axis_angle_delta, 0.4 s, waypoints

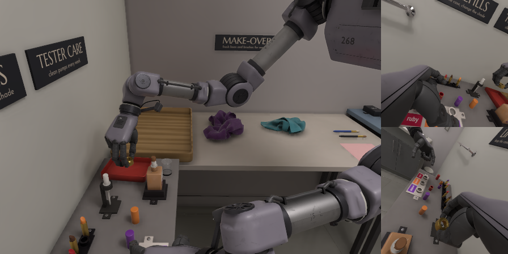R 619 -290 158, -1 0 -100, 68 73 0, 23, tips 15 27 124, 22 66 125, 5 65 126, -12 43 56, -28 40 51. L 623 26 147, -11 -81 -58, -99 14 0, 54, tips 15 0 124, 25 -93 126, 5 -43 74, -11 -40 66, -27 -38 59. Base. Camera 710 364 574, -38 -82 -43, -91 41 2

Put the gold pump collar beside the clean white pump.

right position: 5.8 0.6 -0.6; rotation: -0.01 -0.03 -1.00 16.7; gripper: 0.8; thumb: 0.1 1.4 -0.4; index: 0.0 -0.6 -0.2; middle: 0.0 -0.7 -0.3; ring: 0.0 0.0 0.0; little: 0.0 0.0 0.0
left position: 0.0 0.0 0.0; gripper: 5.4; thumb: 0.0 0.0 0.0; index: 0.0 0.0 0.0; middle: 0.0 0.0 0.0; ring: 0.0 0.0 0.0; little: 0.0 0.0 0.0
base: 0.0 0.0 0.0
